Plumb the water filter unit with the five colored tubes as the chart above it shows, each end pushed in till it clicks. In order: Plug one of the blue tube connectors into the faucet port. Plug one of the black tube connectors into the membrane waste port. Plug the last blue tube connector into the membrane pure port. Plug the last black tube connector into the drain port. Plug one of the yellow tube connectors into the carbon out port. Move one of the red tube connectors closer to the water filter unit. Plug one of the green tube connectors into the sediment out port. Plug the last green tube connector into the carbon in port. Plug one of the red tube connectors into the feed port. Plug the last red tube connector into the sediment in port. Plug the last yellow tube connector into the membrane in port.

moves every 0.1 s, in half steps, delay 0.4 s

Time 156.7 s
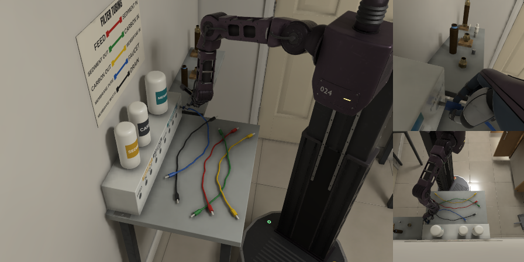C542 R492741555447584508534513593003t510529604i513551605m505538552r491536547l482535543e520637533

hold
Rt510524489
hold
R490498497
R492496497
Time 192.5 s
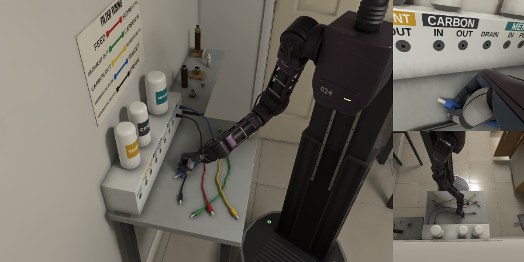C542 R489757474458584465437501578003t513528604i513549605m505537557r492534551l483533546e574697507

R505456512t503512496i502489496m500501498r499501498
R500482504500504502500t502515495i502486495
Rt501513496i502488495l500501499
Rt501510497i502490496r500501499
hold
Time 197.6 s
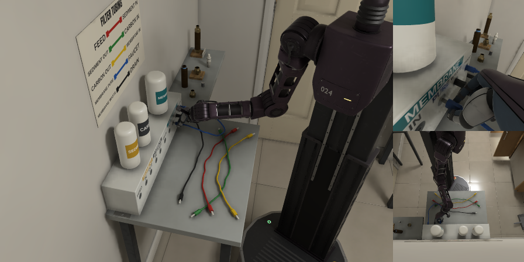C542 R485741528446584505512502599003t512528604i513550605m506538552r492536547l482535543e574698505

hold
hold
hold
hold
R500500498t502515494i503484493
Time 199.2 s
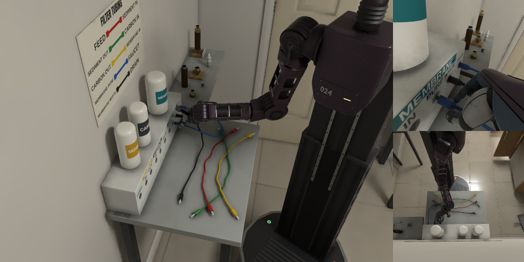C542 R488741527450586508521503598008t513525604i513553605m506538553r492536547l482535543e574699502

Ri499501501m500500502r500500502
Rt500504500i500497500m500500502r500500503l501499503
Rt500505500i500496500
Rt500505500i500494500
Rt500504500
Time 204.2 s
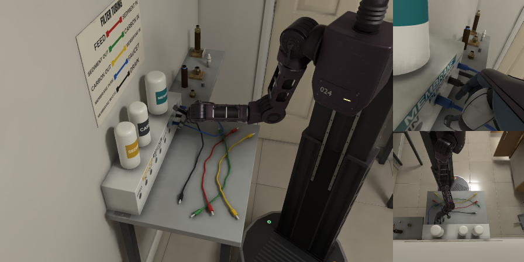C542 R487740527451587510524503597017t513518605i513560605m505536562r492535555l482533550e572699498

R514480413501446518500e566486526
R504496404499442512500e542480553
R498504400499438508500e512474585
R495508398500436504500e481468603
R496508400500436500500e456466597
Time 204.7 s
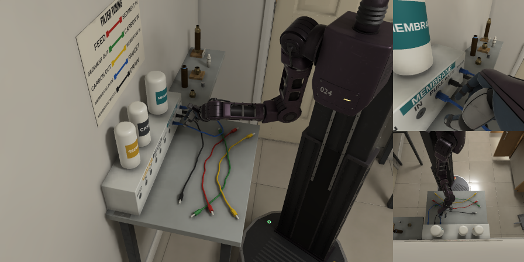C542 R493730515438578497497502600016t513519605i513560605m505536562r492534555l482533550e590698501

R496510400502438496500e445472572
R495508398506438494500e439478548
R493508398507438491500e430482533
R492510400509438491500e419484523
R490520406512438493500e413484516
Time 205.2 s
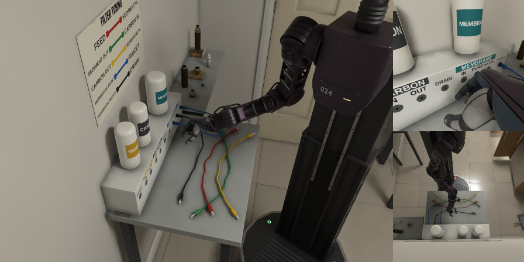C542 R492731489445575464446501584016t513519605i513560605m505536562r492534555l482533550e585692521

R490530414512440495500e412482506
R492544432510448495500e424484499
R493554452508458497500e439488494
R494552474504468500500e459494493
R497542490502480500500e478496493
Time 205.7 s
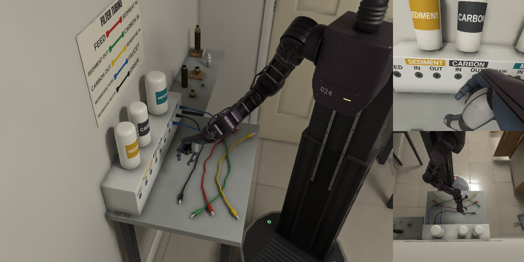C542 R492734466471581449413500550016t513519605i513560605m505536562r492534555l482533550e571689526

R500522498500490500500
hold
hold
R495508484t500502500i500497500
R492516470500502500500t500505499i500495499
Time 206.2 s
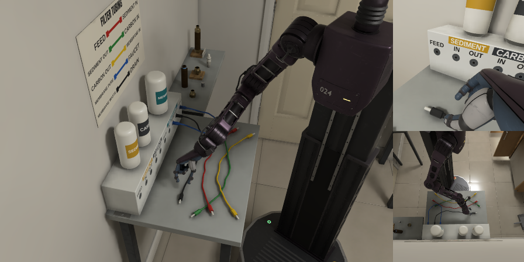C542 R491747455491584446402500517016t513519605i513560605m505536562r492534555l482533550e558687524

R492526464t501516496i502485496m500500498r500500498l500500498
R494534468t500501500i500499500m500500501r500500501l501500500
R495536478i499504501m500500501r500500501
R497530488r500500501l500500501
R500522494
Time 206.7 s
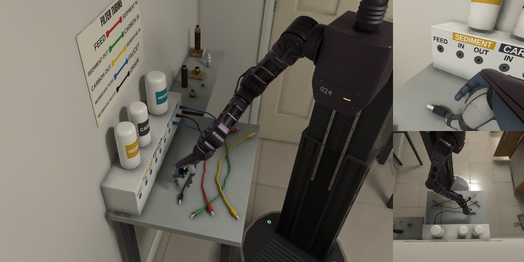C542 R490749452491584446401500517013t513521605i513558605m506536562r492534555l482533550e557688521

R502514496t500498500
R502508498
hold
Rt499499500
hold
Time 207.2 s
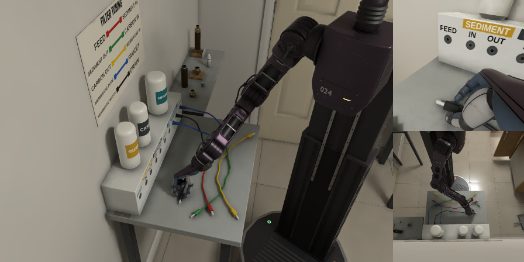C542 R489756447491584446401500517012t513522604i513557605m506537562r492534556l482533550e558692513

hold
Rt499504500i500496500
hold
Ri500495500
Rt499504500i500495500
Rt499504500i500495500
Rt499504500i500495500
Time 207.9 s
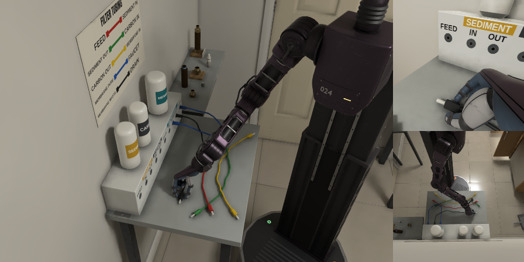C542 R489757447490584446401500517011t513523604i513556605m506537562r492534556l482533550e558693512

Rt500504499i501495499
Rt501514495i503486494m500500498r500500498l500500498
Rt502523490i505477489m500500497
Rt502526488i504476487r500500497l501500498
Ri505476488m500500497l501501498
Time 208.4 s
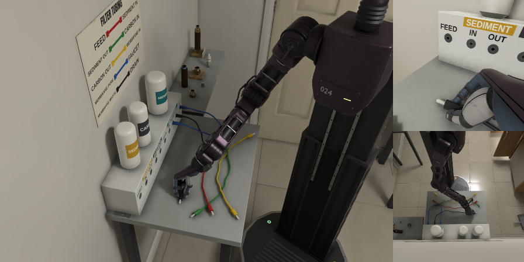C542 R489757447490584446401500517005t513526605i513551606m506537562r492534556l482533550e558693512

Rt502525489r500500498
R500500498m500500497r500500498l500500498
Rr500500498l500500498
R500492498500504498500
R502476500500508498500t501522491i504478490m500500497r500500498l500500498
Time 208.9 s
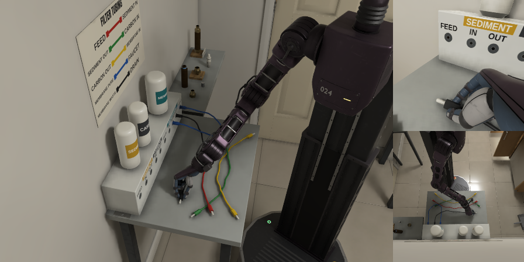C542 R489757447491584446401500517002t514528604i513549605m506537559r492534552l482534547e558693512

R503456508498514498500t501516494i503485494r500500498
R503440516496524496500t500511496i502489496l500501498e516494525
R503446516496524496500m500501498r500501499e513496519
R503472508t501514495i501486494r500501499
R502494500498504500500t502517494i503483493
Rt501512497i502489496r500501499
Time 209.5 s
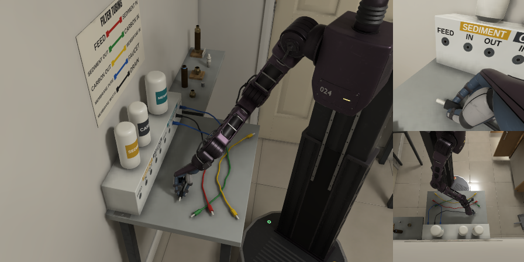C542 R489753448489584446403501522003t513528604i514550605m506537555r492533549l482534544e559692514

R500500498500500500500
Rt502511497i499488496
Ri501489496r499501499
hold
R503488508496510498500
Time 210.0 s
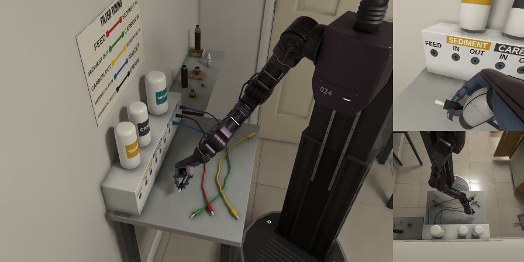C542 R489746450484582446406504533003t513528604i516550605m506538553r492535548l482535543e561692516

R506470528492530497500
R507462546486546497500
R508468556484550499500t502514495i501488495
R508478558484550499500t502516494i502485494e555510490
R508484558486552499500t503519493i503483493e551510485
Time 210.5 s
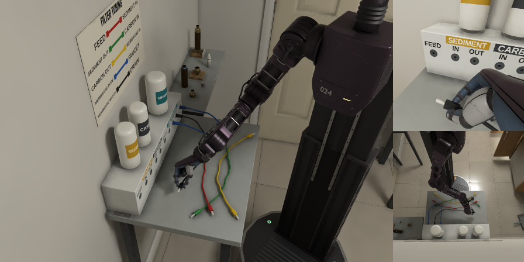C542 R489745451484582445406504535004t513527604i514550605m506538553r491536547l482535543e562692516

R506488558488552499500t503521492i504480492e547512477
R506490558490552497500t503523490i503477489e531508484
R508492558492552495500t503525489i504475488e516504493
R506494558491552493500e500500500
R504498560493552490500e494500498
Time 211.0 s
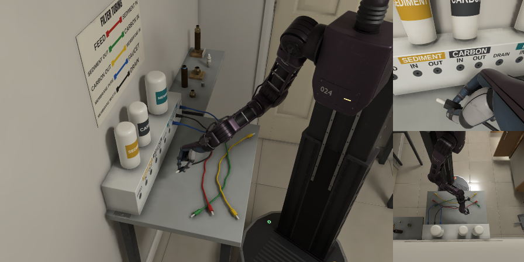C542 R490738466460575447432514572003t514528604i515550605m506538553r491536547l482535543e578695514

R504498558493550488500e493504488
R502500558493550486500e492508476
R496502558491550485500e498518446
R490508555491546487500e500524410
R483514545491542489500t502522490i504478489e491522396
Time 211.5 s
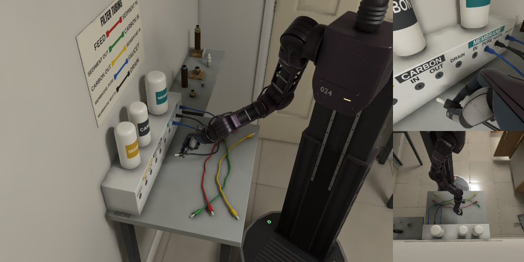C542 R491736483444574464472524593003t514528604i513550605m506538553r491536547l482535543e579696512

R480518531493534492500t503524489i505475488e475512419
R475518522496524496500e465504454
R479514513498514498500
R488506507t502517493i503482492r500501500
Rt501510497i502488496
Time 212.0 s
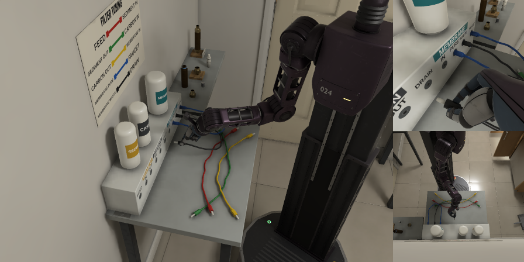C542 R489738497441578481514533593003t514529604i514550605m506538553r491536547l482535543e577700494

hold
hold
hold
R492502499
R482504501
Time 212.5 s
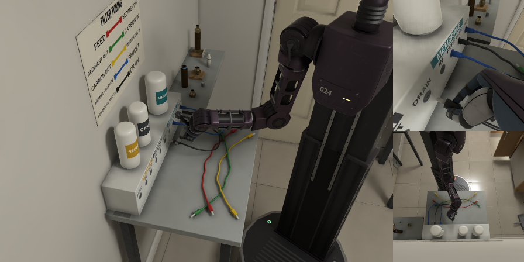C542 R485741500441579485522534591003t514528604i513550605m506538553r491536547l482535543e574700492

R480504503
R484502501
R488500501
R488498501
R492498503
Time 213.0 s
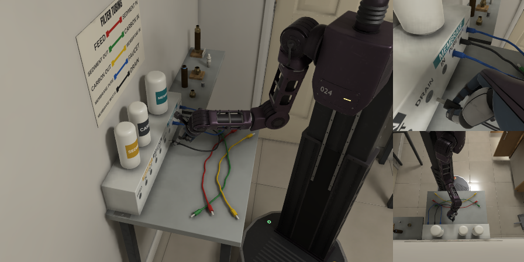C542 R483741500441579485522534591004t514527604i513550605m506538553r491536547l482535543e572700491

R496498500
R496496500
R494494500
R494496500t501513495i502487495
R492498501t502516495i503485494
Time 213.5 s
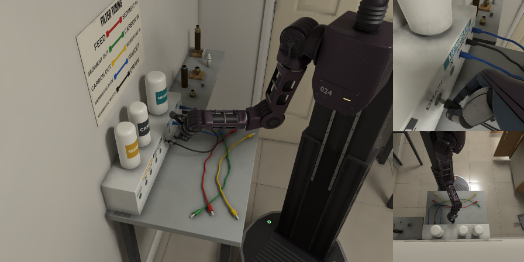C542 R480741501441579485522534591004t514527604i513550605m506538553r491536547l482535543e568700491

R488498499t502518493i503482492
R486498499t503520492i504479491
Rt505522491i505477489
Rt505524489i505474487
hold
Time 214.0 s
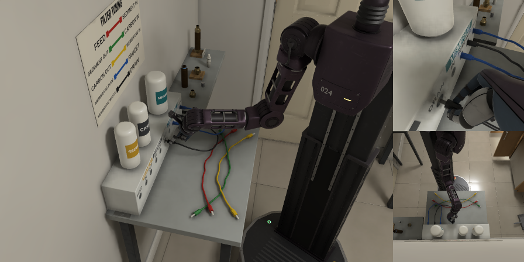C542 R479741501441579485523534591003t513528604i513550605m506538553r491536547l482535543e567699491

hold
R496498498t504523490i505475488
hold
hold
R500500498t503513495i503485494
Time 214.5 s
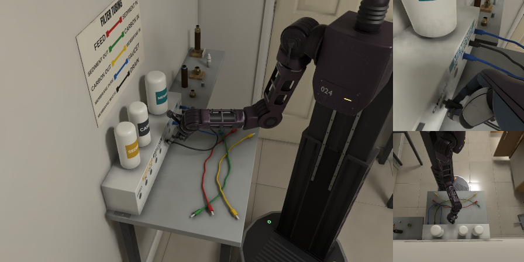C542 R478741501441579485523534591002t513529604i513550605m506538553r491536547l482535543e566699491

R502500496t500501500i500499500
R502500496t500498500i500502500
R504500496t499496500i499504500
R514500495500498498500t500497500
R524500492500498494500
R524498492500498494500t500499500m500500502r500500501l500500501e515504487
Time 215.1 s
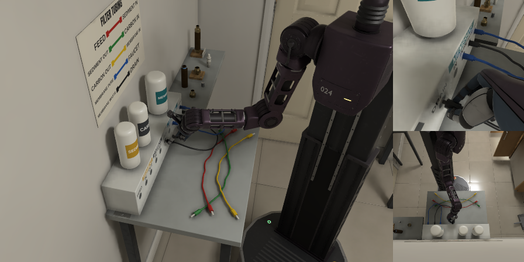C542 R478741501441579485522534591004t513528604i513552606m506538553r491536547l482535543e566699491

R520500495500500494500t500499500m500497504r500498505l501498502e512504475
R512500495m500500504r500499503l500498504e507502480
Rm500500503r500498505l500499503e501500492
Rm499502504r500500503l500500502
Rm499500505l501500501
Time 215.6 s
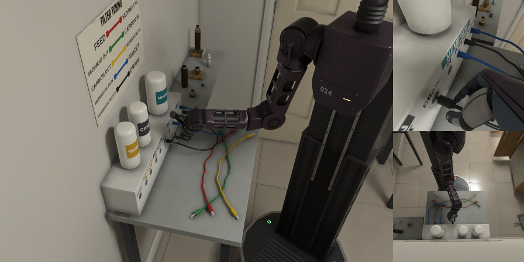C542 R482741500443581484522534591009t513525604i513555606m506538554r491536548l482535543e569700490

Rr500500502l501500501
Rt500503501i501494500m500499503r500499502l501500503
Rr500499502
Rt500504500i501494499m500500501l500500502
Rt500505500i501494500
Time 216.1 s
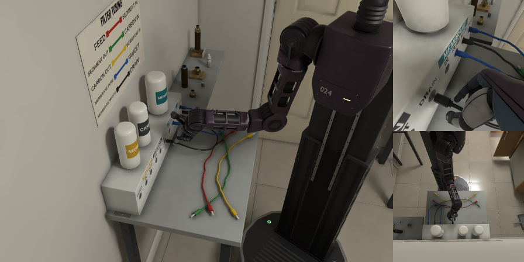C542 R483741500444582484523534591009t513524604i513555606m505537560r491535553l482533547e570700488

Rt500505500i500497500
Rt500505500i499500500
Rt500505500
Rt500506500
Rt500504499i501495499
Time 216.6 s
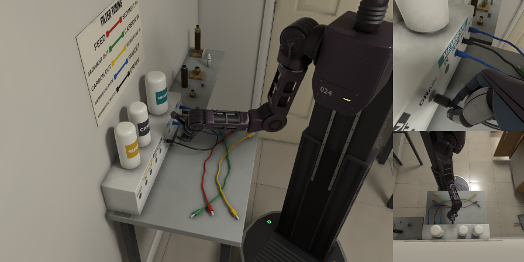C542 R483741500444582484523534591000t513530605i514548606m505536563r492534555l482533550e570700488

Rt501509497i502488497m500500498r500500499l500500499
R502500500t501511496i502485496m500500497r500500497l501500498
hold
R498498498m500500497l501500498
R490498499t501513496i502487496r500500498l501500498
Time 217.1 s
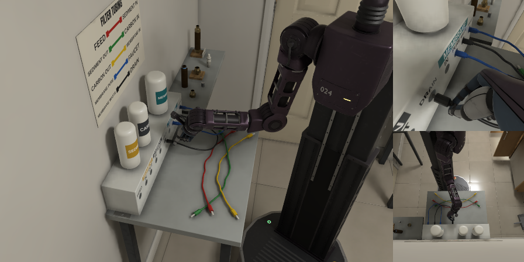C542 R483741500444581484523534591000t513533605i513550606m505537563r492534555l482533550e570700488

R482498501t501514495i502487495m500500497r500500498
R476496502t502516494i503484494r500500498l500500498
R470494502t502518493i503481492m500500497r500500498l500500498
R466494502t505519492i504478491r500500498
R468494502t507520492i503476490m500500498r500500498l500501498
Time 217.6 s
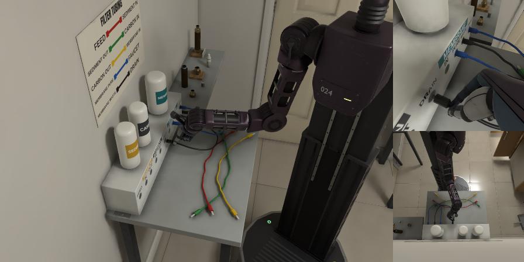C542 R483741500445582484523534591000t512532605i513547606m505537558r492533552l483533547e570700488

R474496500500498502500t506522491i502474488m500500498r500501498
Rt508522491i505473488m500501498
Rl500501499
Rr500501499
R480498499
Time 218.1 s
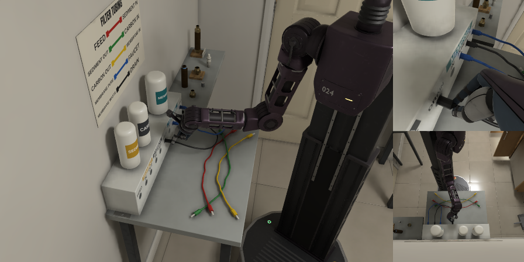C542 R480740501445582484524534591000t506535604i513550607m505537555r492533549l482533544e565699488

R488498497
R496498496
R500500496r499501499
R504498496
R504498496
Rr500501500e503502492
hold
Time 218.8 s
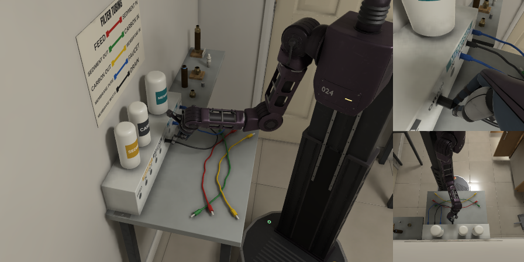C542 R480740501445582484524534591000t507536604i513550607m505538553r492535547l482535543e566700488

hold
hold
Rt507518493i504476490
Rt506505497i501489495m500499504r500500501l500500501
Rt506489500i500505498m500498506r500499504l501499505
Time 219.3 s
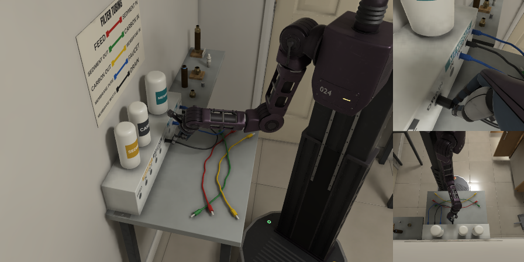C542 R480740501445582484523534591000t507536604i513549607m505538553r491536547l482535543e567700487

Rt505484500i500510498m500499505r500498505l501498506
Rt505484501i500511499
Rt501490501m500500502l500499503
Rt500497500i499502500m500500502r500500502
R502500500m500500503l500500501
Rr500500502
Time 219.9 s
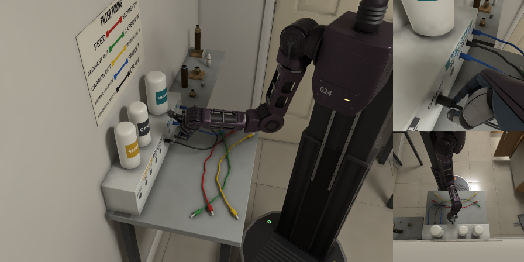C542 R480740500444581484523534591009t512524604i513556605m505536559r492535551l482533548e567700487

hold
R508492497500498502500r500500501
R516482499502496506500
R530470496505490512500
R545460487507478516500r500499501e572502525
R556460472507464518500e586496557
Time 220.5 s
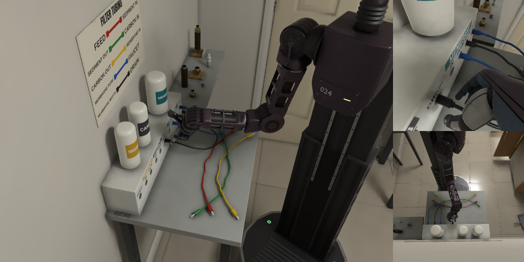C542 R480740500445582484523534591017t513519604i512560605m505536562r492534554l482533550e568700487

R561468456509452517500e586488585
R558484444509444513500e574480591
R552494438507440512500e557474582
R546500435507440510500e534466590
R542504433507440508500e503458608
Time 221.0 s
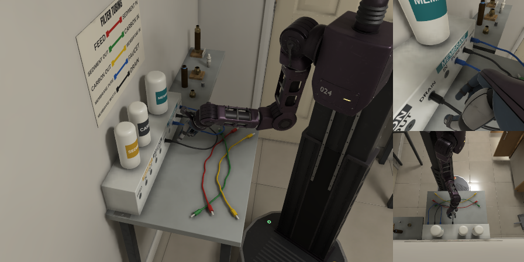C542 R490731496439576476501531595017t513519604i512560605m505536562r492533556l482533550e586700497

R542506433506438506500e477452612
R544508433506438504500e476460586
R542508433506438504500e484472555
R540506433506438506500e481478541
R540504433508438505500e467478540
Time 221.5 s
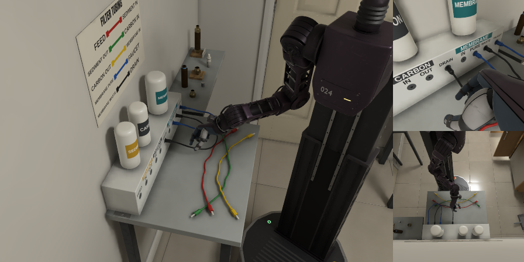C542 R503730480451573453451522584017t513519604i512560605m505536562r492533556l482533550e592691521

R540504433508438505500e452478537
R538506433510440505500e440480530
R538506433510440505500e431484522
R536506434512440505500
R536510436510440507500
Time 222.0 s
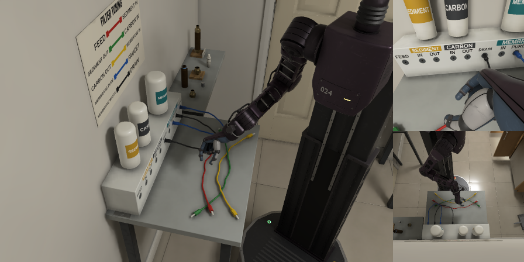C542 R514732463478575438413514548017t513519604i512560605m505536562r492533556l482533550e585685532

R534518438510440507500
R532526440509440509500
R527534450507444510500
R519544461503450508500
R510546473500460506500
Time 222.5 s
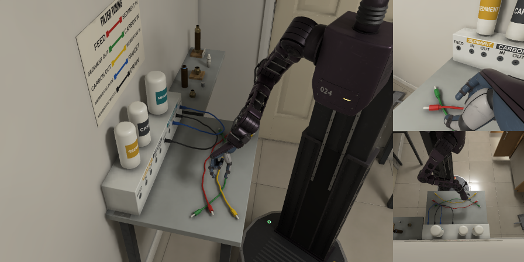C542 R524733448503580440400507504017t513519604i512560605m505536562r492533556l482533550e572683534

R505544486500470504500
R502532494500482502500
R500516498500492502500
hold
hold
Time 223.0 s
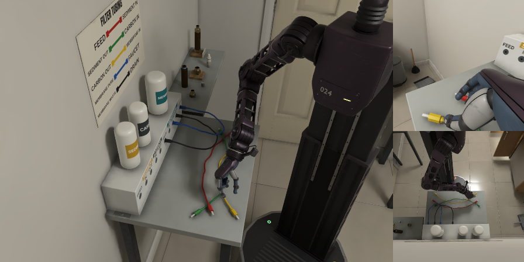C542 R531744437524584451410500457017t513519604i512560605m505536562r492533556l482533550e554682529

hold
R500502498e494492496
Re497488492
Re503484490
Re509482487
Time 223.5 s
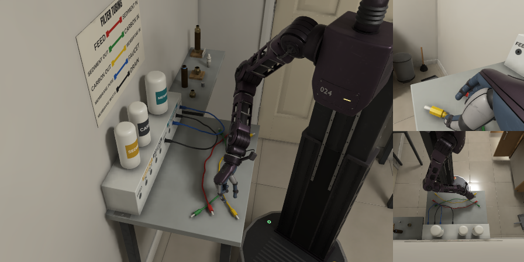C542 R531747437525584452412499452017t513519604i512560605m505536562r492533556l482533550e553682528

R502500498e511480485
Re511482485
R502498498e507486490
Re504490494
hold
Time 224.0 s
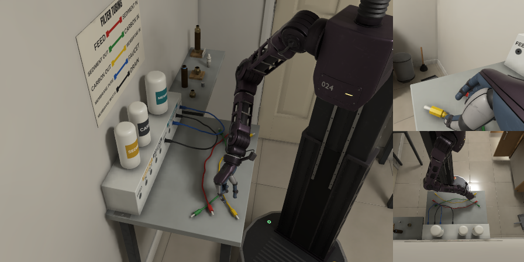C542 R531747436525584452412499452017t513519604i512560605m505536562r492533556l482533550e554678526

hold
hold
R507508488t500504500i501497500
R512518475502498498500t502520495i503481495m500501499r500501498l500500499
R516528469t500507499i501493499m500501500r500501500l501500500
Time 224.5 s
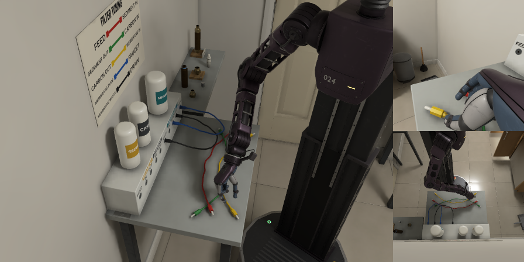C542 R531747436525584452412499452017t513519604i512560605m505536562r492533556l482533550e555676524

R514534473t502522492i503479492m500500499r500500498l500501499
R511534481t499491503i498509503m500500501r500500501l500500501
R505530490t499489503
R504522496
R502516498
hold
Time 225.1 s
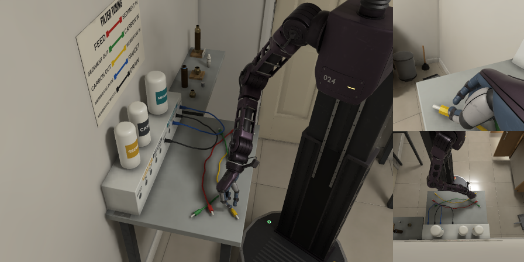C542 R534753431527584453413501451000t514535601i515544601m505537561r492534554l482533549e558681517

hold
Rt499499500
hold
Ri500502500
Rt499505500i500495500
